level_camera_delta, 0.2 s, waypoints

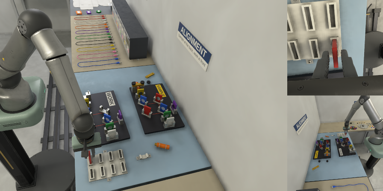R -186 810 485, 0 100 -1, -96 0 -27, 22. Base. Camera 869, 4 67 74, 100 -7 0

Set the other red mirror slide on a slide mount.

R500502500500500500500 B500500500
